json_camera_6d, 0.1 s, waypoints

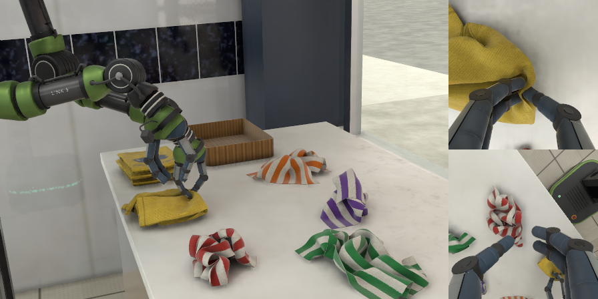R -109 55 1236, 13 94 33, -94 2 34, 25, tips 0 -21 146, 12 20 147, -12 21 147. L -94 116 1582, 1 95 30, 95 -10 30, 0, tips 0 6 145, 12 -6 147, -12 -6 147. Base. Camera 644, -5 -95 -30
{"right": {"position": [-0.109, 0.055, 1.236], "rotation": [-0.316, 0.352, -0.881, -0.939, 0.016, 0.343], "gripper": 0.025, "thumb": [0.000, -0.021, 0.146], "index": [0.012, 0.020, 0.147], "middle": [-0.012, 0.021, 0.147]}, "left": {"position": [-0.094, 0.116, 1.582], "rotation": [-0.318, -0.281, 0.906, 0.948, -0.100, 0.301], "gripper": 0.000, "thumb": [0.000, 0.006, 0.145], "index": [0.012, -0.006, 0.147], "middle": [-0.012, -0.006, 0.147]}, "base": [0.000, 0.000, 0.000]}

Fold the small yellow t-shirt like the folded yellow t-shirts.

{"right": {"position": [-0.109, 0.055, 1.236], "rotation": [-0.316, 0.358, -0.879, -0.939, 0.017, 0.344], "gripper": 0.024, "thumb": [0.000, -0.022, 0.146], "index": [0.012, 0.020, 0.147], "middle": [-0.012, 0.020, 0.147]}, "left": {"position": [-0.070, 0.130, 1.595], "rotation": [-0.335, -0.273, 0.902, 0.940, -0.158, 0.302], "gripper": 0.000, "thumb": [0.000, -0.017, 0.131], "index": [0.012, 0.014, 0.137], "middle": [-0.012, 0.014, 0.136]}, "base": [0.000, 0.000, 0.000]}
